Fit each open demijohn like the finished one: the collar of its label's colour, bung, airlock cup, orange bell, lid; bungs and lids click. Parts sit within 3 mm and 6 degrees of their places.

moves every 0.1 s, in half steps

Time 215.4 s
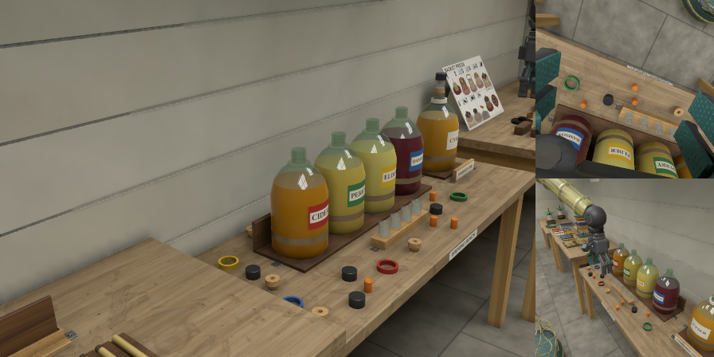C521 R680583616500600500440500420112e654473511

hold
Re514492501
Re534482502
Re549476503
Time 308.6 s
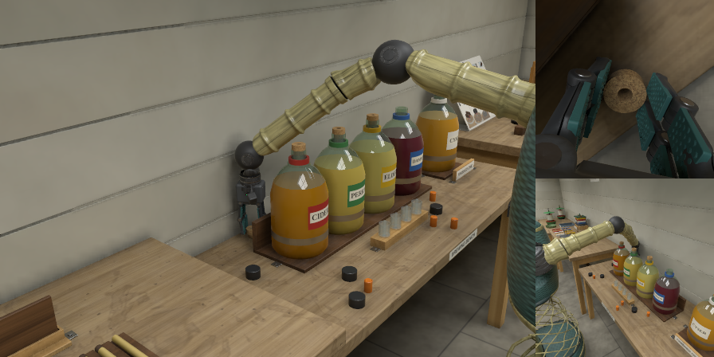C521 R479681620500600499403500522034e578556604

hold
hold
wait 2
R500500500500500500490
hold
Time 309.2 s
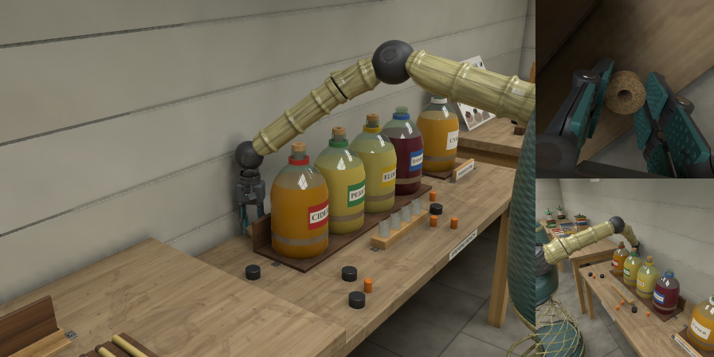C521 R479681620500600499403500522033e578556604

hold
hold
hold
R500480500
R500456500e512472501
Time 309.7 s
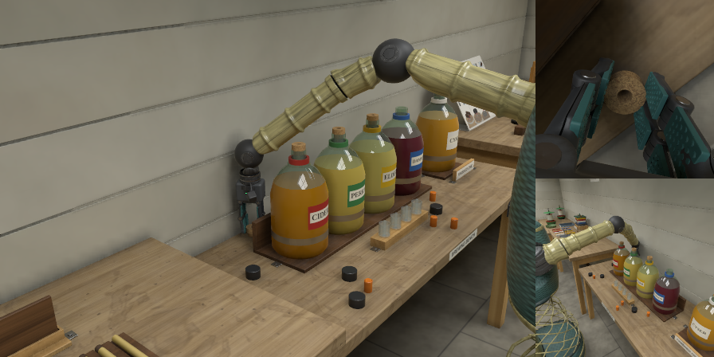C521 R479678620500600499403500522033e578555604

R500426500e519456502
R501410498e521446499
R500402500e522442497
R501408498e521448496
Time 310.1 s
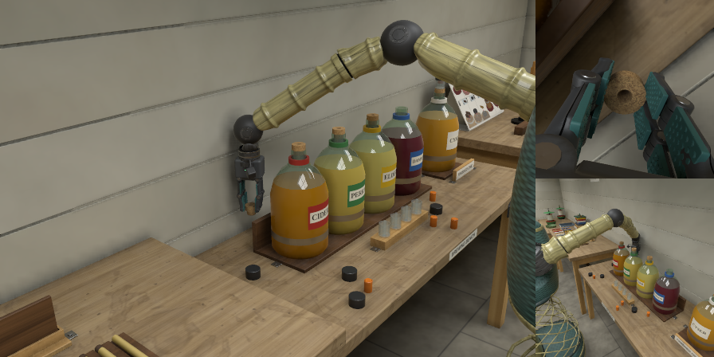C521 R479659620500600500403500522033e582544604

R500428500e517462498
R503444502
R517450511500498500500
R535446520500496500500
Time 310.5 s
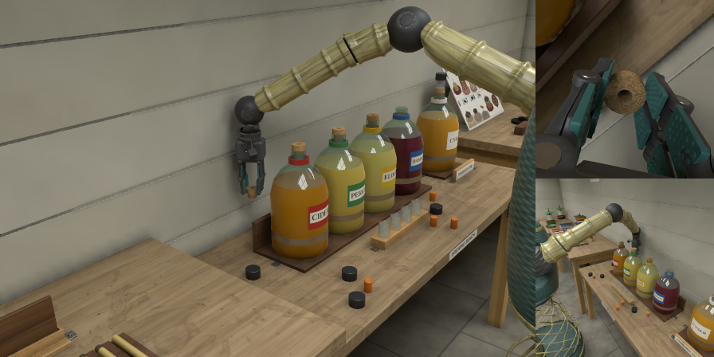C521 R481646621500600500402500521033e587535604

R554436532500490500500
R566432539500484500500e570448534
R572432544500480500500e576452539
R574432545500480497500e580454534
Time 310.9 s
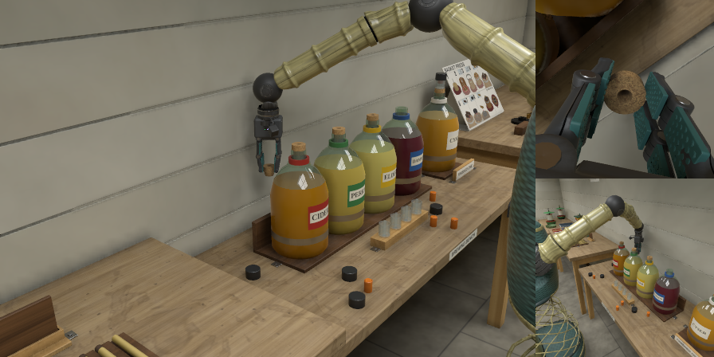C521 R496632630499600500400499509033e601524611

R577434545500480497500e579458532
R577438545501480498500e582462531
R579442549501480498500
R580444550500478497500
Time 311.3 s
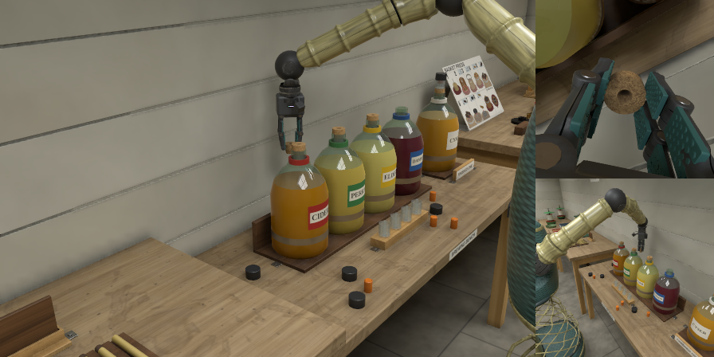C521 R513618640500600500400500494033e619515618

R580446547498480499500
R581448549500480500500e587480528
R583448550501480498500e589486529
R583452550500480497500e586490524
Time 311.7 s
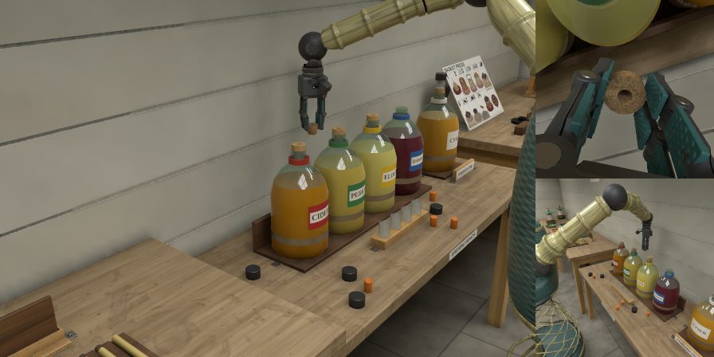C521 R531607651500600500402500479033e639510624

R583456553500480497500e585492521
R585458551501480498500e586496519
R585458551500480500500e585498518
R589462552500480500500e586502517
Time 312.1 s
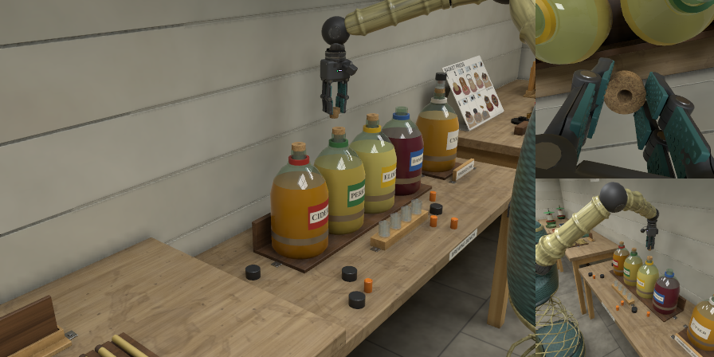C521 R549598662499600500407499464033e658509628

R589466555501480498500e584508515
R588468553500480497500e580512514
R588470553500480497500e579514513
R589474552501480498500e580516512
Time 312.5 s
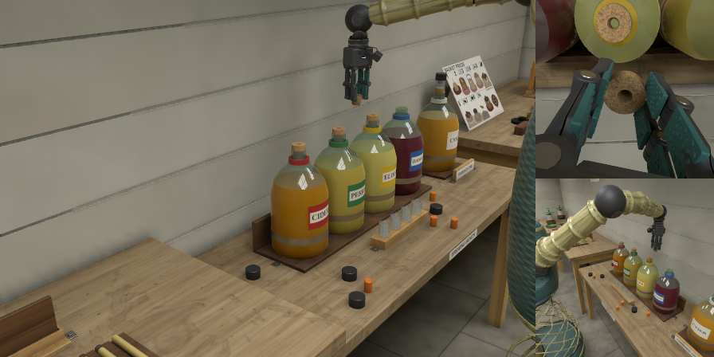C521 R568591674500600500413500450033e677511631

R592480554501480498500e578520510
R592484554501480498500e577524509
R591490556501480498500e572528508
R591494556501480498500e571532507
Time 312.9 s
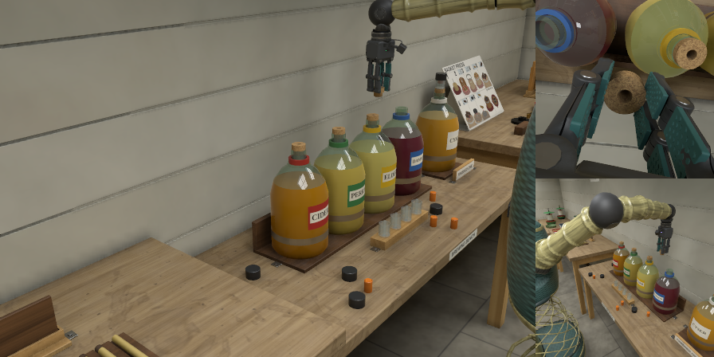C521 R589589686500600500422500437033e695517634

R591502553501480498500e568536507
R589510552501480498500e565538508
R578522546500484497500e554538509
R562530538498490499500
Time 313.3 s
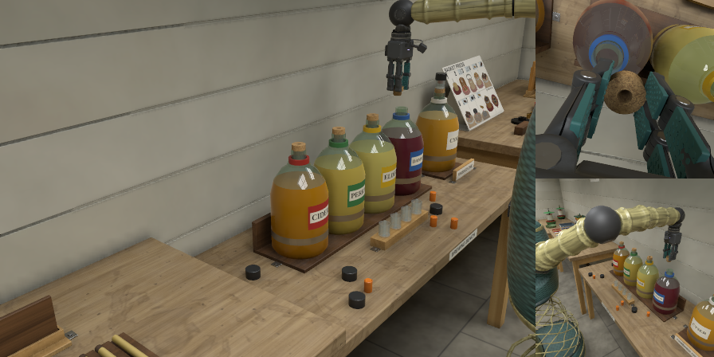C521 R607592697500600500431500427033e709525636

R537532524
R517526511
R504512501
R500502497503500500500
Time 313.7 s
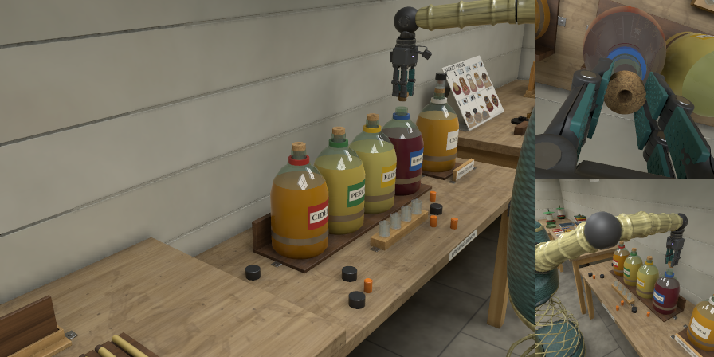C521 R610597700500600499432500427033e712529636

R498498496
hold
hold
hold
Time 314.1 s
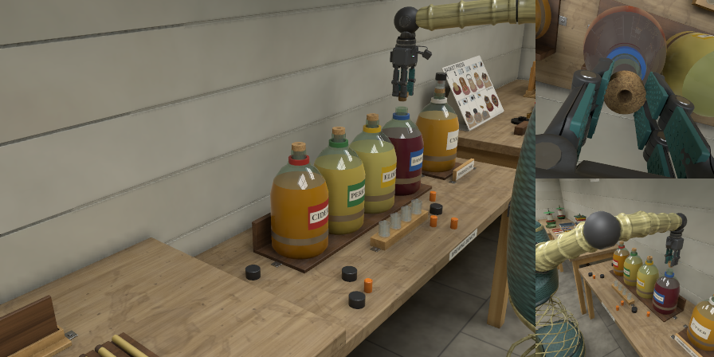C521 R610597699500600500432500427033e713529636

R498516499
R497530498
R498532499
R501524498
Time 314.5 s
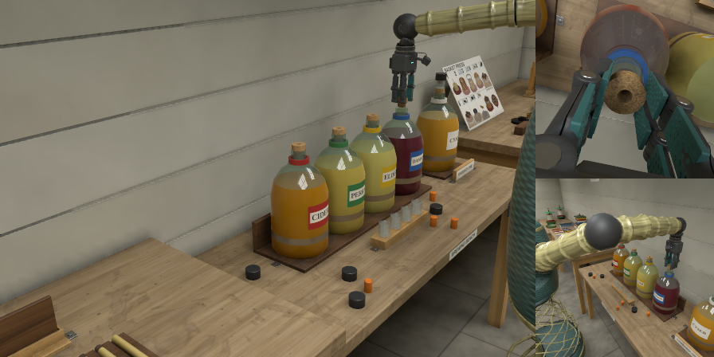C521 R610603700500600500432500427033e712530637

R500518497
R498514499
R498510499
hold
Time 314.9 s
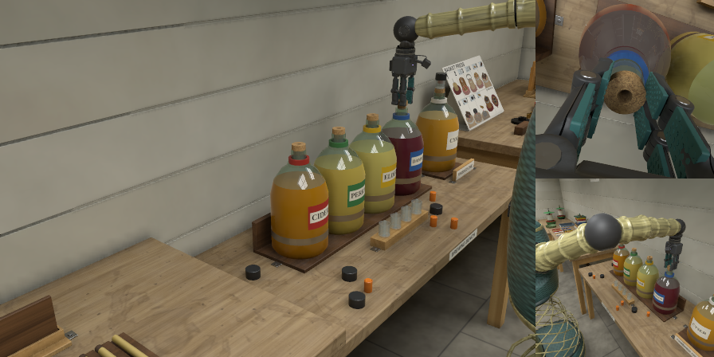C521 R610604699500600501432501427033e712531637

hold
R500506500
R500502500498500499515e503508502
hold
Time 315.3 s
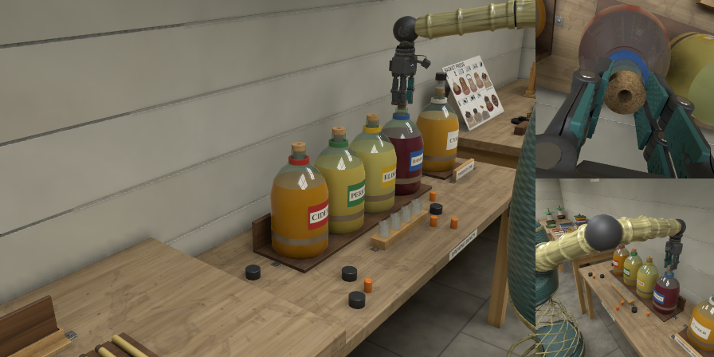C521 R610604699501600500432500427039e712531638

hold
hold
R498494496
R498484496
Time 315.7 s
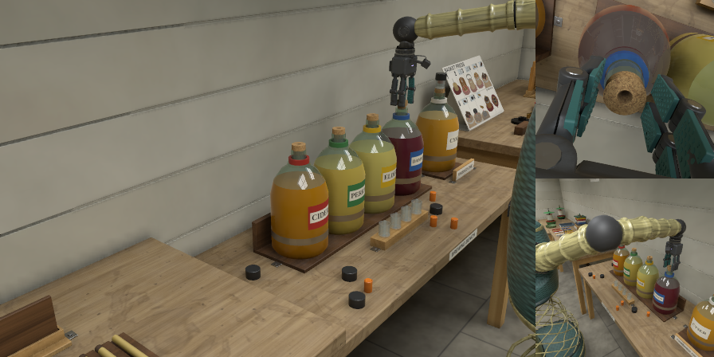C521 R610604699501600500432500427048e712532638

R498476499
R500478500
R500484497
R500492497
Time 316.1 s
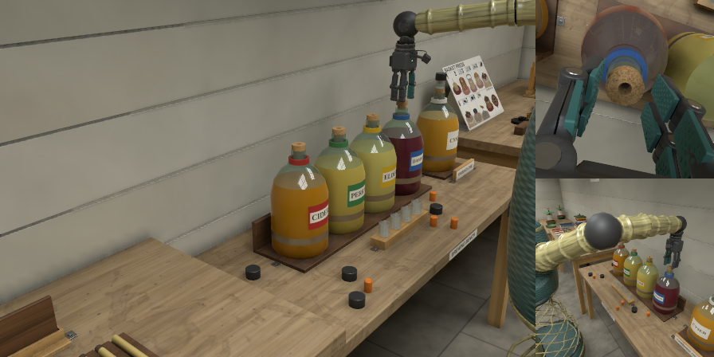C521 R610600699500600500432500427048e712530637

hold
R501500498500500500468
hold
R498498499
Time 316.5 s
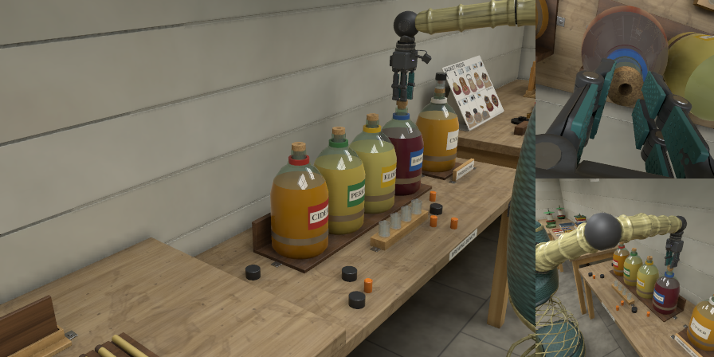C521 R610600699500600500432500427017e712530637

hold
R498500499
R500506497
R500512497
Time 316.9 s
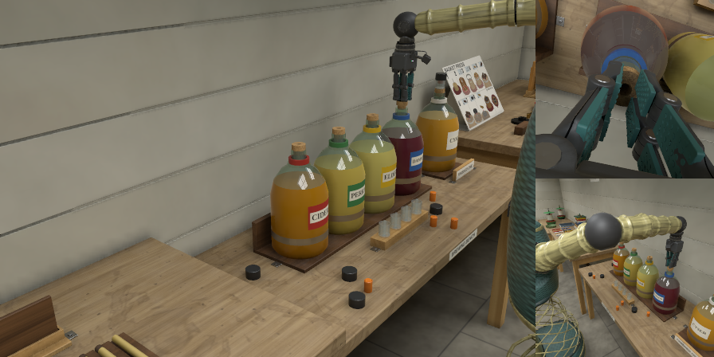C521 R610601699500600500432500427016e712530637

R500514497
R500518497
R500524500
R500526500
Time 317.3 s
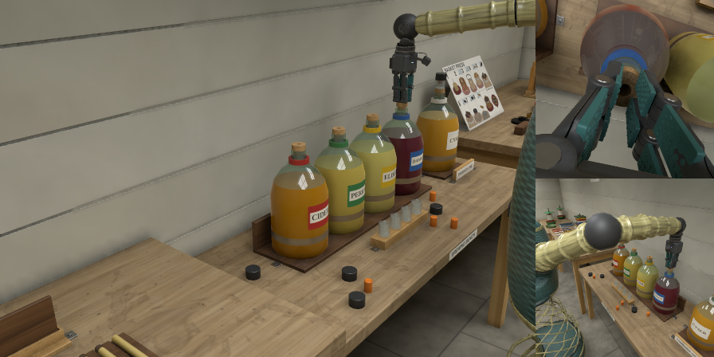C521 R610602699500600501432501427016e712530637

R500530500
R500536500
R500542500
R499546502e501522508
